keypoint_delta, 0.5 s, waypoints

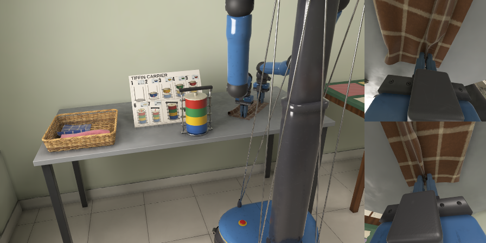R 491 700 1813, 1 100 -1, -83 1 55, 12. L 338 701 1594, 1 100 -1, 83 -1 -55, 8. Base. Camera 715, -2 42 91, 100 4 0

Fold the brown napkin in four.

R502503498502501500494500505 L500502498506501499496501506 B500500500
